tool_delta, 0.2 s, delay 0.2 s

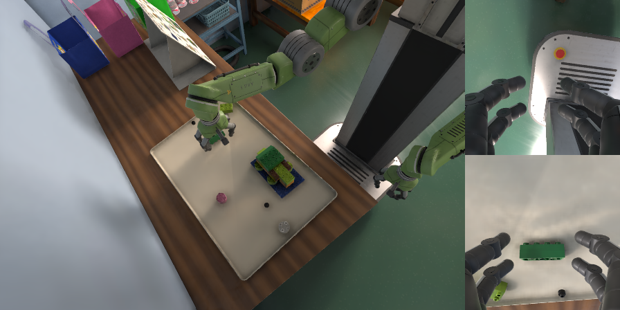R -175 711 420, -8 99 12, -84 0 -54, 74, tips 18 -45 146, 18 46 147, -18 45 146, -18 -45 146. L 436 957 282, 0 100 0, -71 0 70, 40, tips 18 28 146, 18 -28 146, -18 -28 146, -18 28 146. Base. Camera 1516, -15 89 43, 99 17 0

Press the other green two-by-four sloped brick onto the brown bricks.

R504500524500500500496t500504496i500497498m500497497r500504496 L500500500500500500501t500500500i500499500m500499500r500501500 B500500500
